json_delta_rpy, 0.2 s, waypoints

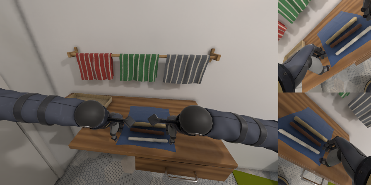R 454 -97 850, 1 1 -100, 100 0 1, 31, tips 15 24 125, 21 70 126, 4 69 125, -13 70 122, -28 72 109. L 446 130 852, 0 0 -100, -99 11 0, 30, tips 15 -24 124, 21 -69 125, 4 -70 125, -13 -70 122, -27 -72 110. Base. Head 5 28. Camera 141 8 1227, 88 8 -47, 9 -100 0

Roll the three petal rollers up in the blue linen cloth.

{"right": {"position": {"x": -14.3, "y": -7.4, "z": -9.1}, "rotation": {"roll": -0.2, "pitch": 0.2, "yaw": 0.0}, "thumb": {"thumb_x": 0.2, "thumb_y": 0.5, "thumb_z": 0.0}, "index": {"index_x": 0.0, "index_y": 0.1, "index_z": 0.0}, "middle": {"middle_x": 0.0, "middle_y": -0.6, "middle_z": -0.1}, "ring": {"ring_x": 0.0, "ring_y": 0.1, "ring_z": 0.0}, "little": {"little_x": 0.1, "little_y": 0.2, "little_z": 0.0}}, "left": {"position": {"x": -1.1, "y": -9.2, "z": -9.1}, "rotation": {"roll": -0.1, "pitch": 0.1, "yaw": 0.2}, "thumb": {"thumb_x": -0.1, "thumb_y": -0.1, "thumb_z": 0.0}, "index": {"index_x": 0.0, "index_y": 0.1, "index_z": 0.0}, "middle": {"middle_x": 0.0, "middle_y": 0.1, "middle_z": 0.0}, "ring": {"ring_x": 0.0, "ring_y": -0.2, "ring_z": 0.0}, "little": {"little_x": 0.1, "little_y": 0.1, "little_z": 0.0}}}
